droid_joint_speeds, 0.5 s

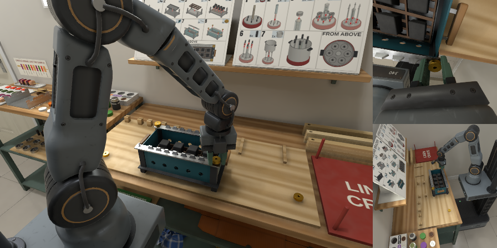R joints 35 11 126 0 43 -58, 349 -201 150, 0 0 -100, 40 -92 0, 27. Torso joints 534. Base. Camera -120 -298 560, 79 32 -52, 36 -93 -3

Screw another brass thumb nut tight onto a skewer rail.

[0.00, 0.00, 0.00, 0.00, 0.01, 2.09, 0.83, 0.000, 0.000, 0.000, 0.000]
